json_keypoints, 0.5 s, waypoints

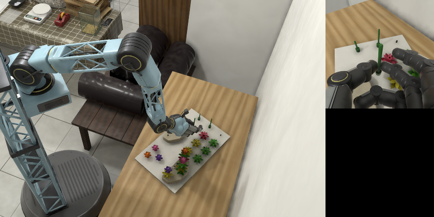R 729 -343 964, 79 0 -61, 0 -100 0, 2, tips 0 -15 176, 30 33 178, 0 10 178, -30 -25 119. Base. Camera 29 -1176 2470, 32 53 -79, 88 -47 4
{"arm": {"points": [633.6, -343.2, 1036.9, 728.8, -332.4, 963.8, 728.8, -354.4, 963.8], "thumb": [0.0, -15.4, 176.0], "index": [30.3, 32.5, 178.3], "middle": [0.0, 10.0, 177.9], "ring": [-30.3, -25.4, 119.3]}, "base": [0.0, 0.0, 0.000]}

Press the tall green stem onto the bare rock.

{"arm": {"points": [572.1, -312.7, 1038.7, 667.1, -301.9, 965.5, 667.2, -322.1, 965.5], "thumb": [0.0, -13.8, 174.8], "index": [30.3, 32.6, 178.6], "middle": [0.0, 7.0, 176.6], "ring": [-30.3, -25.3, 119.6]}}
